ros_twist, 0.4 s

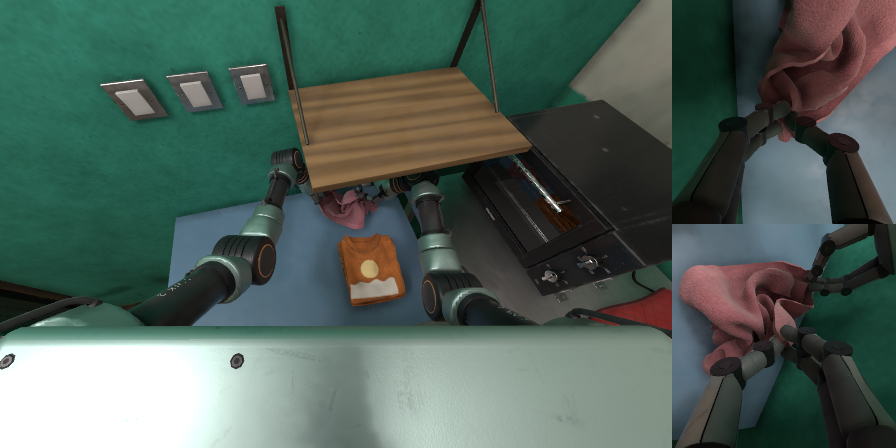R 615 -88 109, 31 62 -72, 44 57 69, 0, tips 0 -7 146, 12 4 147, -12 3 147. L 638 59 61, 17 -33 -93, -98 -18 -12, 0, tips 0 9 146, 12 -2 147, -12 -8 147. Base. Head 0 60. Camera 121 0 755, 50 0 -87, 0 -100 0

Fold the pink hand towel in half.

right_twist: {linear: {x: -0.006, y: 0.001, z: 0.037}, angular: {x: 0.02, y: 0.12, z: -0.09}}
right_gripper: {position: 0.000}
right_thumb: {thumb_x: 0.000, thumb_y: 0.000, thumb_z: 0.000}
right_index: {index_x: 0.000, index_y: 0.000, index_z: 0.000}
right_middle: {middle_x: 0.000, middle_y: 0.000, middle_z: 0.000}
left_twist: {linear: {x: -0.011, y: 0.005, z: 0.052}, angular: {x: -0.03, y: -0.04, z: -0.09}}
left_gripper: {position: 0.000}
left_thumb: {thumb_x: 0.000, thumb_y: 0.000, thumb_z: 0.000}
left_index: {index_x: 0.000, index_y: 0.000, index_z: 0.000}
left_middle: {middle_x: 0.000, middle_y: 0.000, middle_z: 0.000}
cmd_vel: {linear: {x: 0.000, y: 0.000}, angular: {z: 0.000}}
head: {pan: 0.00, tilt: 0.00}
